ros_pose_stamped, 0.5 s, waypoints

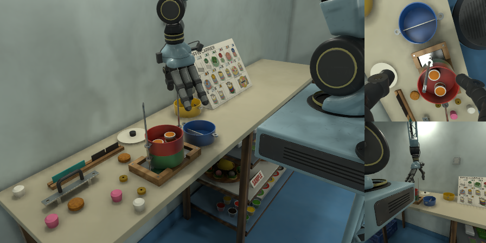R 543 71 244, 6 -11 -99, -92 37 -10, 105, tips 0 -65 176, 30 123 159, 0 64 178, -30 123 159. Base. Camera -72 759 592, 59 -67 -45, -76 -64 -4
pose: {position: {x: 0.5434, y: 0.0706, z: 0.2436}, orientation: {x: 0.556, y: -0.829, z: 0.062, w: 0.004}}
gripper: {position: 0.1052}
thumb: {thumb_x: 0.0000, thumb_y: -0.0648, thumb_z: 0.1759}
index: {index_x: 0.0303, index_y: 0.1227, index_z: 0.1588}
middle: {middle_x: 0.0000, middle_y: 0.0637, middle_z: 0.1782}
ring: {ring_x: -0.0303, ring_y: 0.1227, ring_z: 0.1589}
base: {forward: 0.0000, left: 0.0000, turn_left: 0.000}

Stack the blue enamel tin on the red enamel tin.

pose: {position: {x: 0.5392, y: -0.0255, z: 0.2046}, orientation: {x: 0.398, y: -0.917, z: 0.023, w: 0.008}}
gripper: {position: 0.1453}
thumb: {thumb_x: 0.0000, thumb_y: -0.0855, thumb_z: 0.1761}
index: {index_x: 0.0303, index_y: 0.1258, index_z: 0.1559}
middle: {middle_x: 0.0000, middle_y: 0.0842, middle_z: 0.1778}
ring: {ring_x: -0.0303, ring_y: 0.1258, ring_z: 0.1559}
